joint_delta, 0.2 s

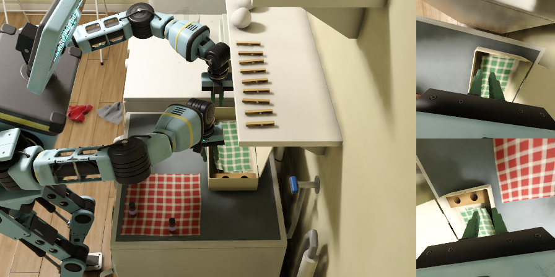R joints 130 12 -111 76 -80 73 -29, 599 -54 123, 18 0 -98, -98 1 -18, 28. L joints 125 26 -106 66 -77 84 -52, 629 204 127, 1 0 -100, 100 -1 1, 15. Torso joints 426. Base. Camera 539 -1135 1359, 3 68 -73, 100 -3 2

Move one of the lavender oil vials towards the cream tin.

R520574495643493495563504 L500499500499500500500500 B500500500
